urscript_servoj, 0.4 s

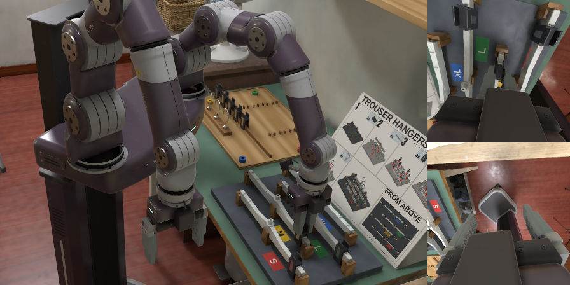R joints 20 4 27 124 0 25 11, 311 -279 211, 0 0 -100, -52 -85 0, 94. L joints -18 44 27 78 0 31 -21, 479 49 88, 0 0 -100, -63 -77 0, 18. Torso joints 768. Base. Camera 693 -936 931, -36 76 -53, 89 46 6
servoj([0.3462, 0.0648, 0.4788, 2.1729, 0.0043, 0.4282, 0.1996]) # right
rq_move(0) # right
servoj([-0.3203, 0.7593, 0.4715, 1.3686, 0.0056, 0.5409, -0.3691]) # left
rq_move(206) # left
set_torso([0.768])
set_base([0.000, 0.000, 0.0000])

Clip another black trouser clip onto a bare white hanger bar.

servoj([0.3455, 0.0674, 0.4785, 2.1702, 0.0039, 0.4295, 0.2006]) # right
servoj([-0.3196, 0.7926, 0.4776, 1.3489, 0.0061, 0.5187, -0.3704]) # left
rq_move(254) # left
set_base([0.000, 0.000, -0.0001])
